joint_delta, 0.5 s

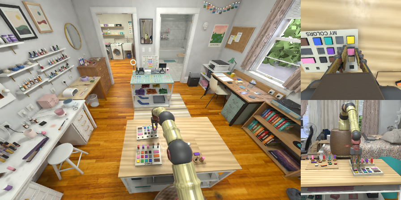R joints 6 68 16 49 0 47 1, 795 -79 51, -1 0 -100, -12 -99 0, 27. Torso joints 387. Base. Camera 67 169 1092, 76 -20 -62, -25 -97 0

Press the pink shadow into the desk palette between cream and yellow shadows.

R500515499489500496500491 B500500500
